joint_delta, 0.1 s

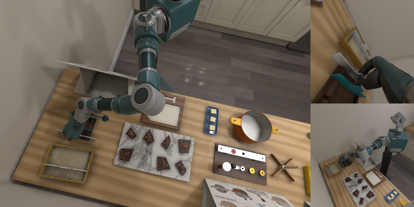R joints 95 34 120 108 -19 -48 -140, 142 -701 48, -33 -36 -87, 59 -80 11, 1, tips 15 38 125, 24 53 125, 6 54 125, -10 40 66, -21 39 60. Torso joints 754. Base. Camera 491 -525 935, -23 28 -93, 64 76 7

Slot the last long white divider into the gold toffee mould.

R500500500500500500500499t502516493i498494497m500494497r500500498l500500498 B500500500
